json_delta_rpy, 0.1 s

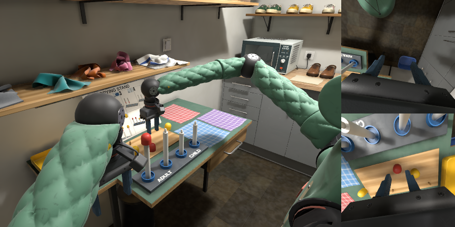R 793 -16 139, -1 0 -100, 0 100 0, 39. L 461 418 263, 0 0 -100, 0 100 0, 71. Base. Camera 114 603 645, 61 -67 -42, -74 -67 0

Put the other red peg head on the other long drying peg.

{"right": {"position": {"x": 5.0, "y": -1.8, "z": -12.5}, "grip": 0.41}, "left": {"position": {"x": 0.3, "y": -0.1, "z": -0.1}}}
